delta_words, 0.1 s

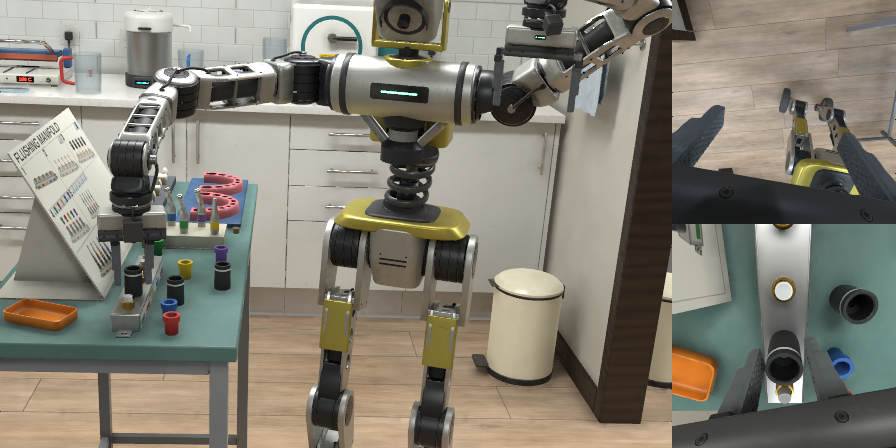R -322 561 1407, 0 100 0, 96 0 27, 40. L 341 236 1457, 0 100 0, -96 0 27, 110. Base. Camera 626, 1 30 95, 100 -5 0

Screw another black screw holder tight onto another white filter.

R right 2 up 27 away 2 ccw 2 L right 0 B500500500
